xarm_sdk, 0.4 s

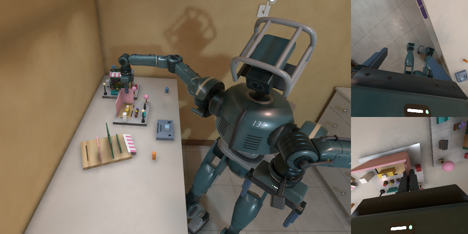R 81 -781 900, 0 0 -100, -73 -68 0, 4. L 360 211 1110, 0 0 -100, 0 -100 0, 110. Base. Camera 777 227 1624, -61 -51 -60, -68 72 7
right.set_servo_cartesian([81.4, -780.9, 899.9, -179.9, 0.0, -46.8])
right.set_gripper_position(32)
left.set_servo_cartesian([359.6, 211.0, 1109.9, -180.0, 0.0, 0.1])
left.set_gripper_position(850)
base.move(0.0, 0.0, 0.0)

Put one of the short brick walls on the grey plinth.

right.set_servo_cartesian([82.1, -781.2, 896.5, -179.9, -0.1, -46.8])
right.set_gripper_position(2)
left.set_servo_cartesian([359.5, 211.2, 1109.9, -180.0, 0.0, 0.1])
base.move(-0.1, -0.1, 0.0)
